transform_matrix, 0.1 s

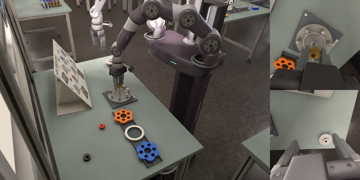R 323 -433 203, 0 0 -100, 0 -100 0, 94. L 374 -131 99, 0 -1 -100, -98 -18 1, 31. Base. Camera 899 687 804, -49 -62 -61, -79 61 2
right matrix: 1.000 0.000 -0.002 0.323 0.000 -1.000 0.002 -0.433 -0.002 -0.002 -1.000 0.203; gripper: 0.094
left matrix: 0.183 -0.983 -0.004 0.374 -0.983 -0.183 -0.007 -0.131 0.006 0.006 -1.000 0.099; gripper: 0.031
base: 0.000 0.000 0.000

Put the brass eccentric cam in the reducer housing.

right matrix: 1.000 0.000 -0.001 0.323 0.000 -1.000 0.001 -0.433 -0.001 -0.001 -1.000 0.203
left matrix: 0.182 -0.983 -0.003 0.375 -0.983 -0.182 -0.008 -0.131 0.007 0.004 -1.000 0.086; gripper: 0.000
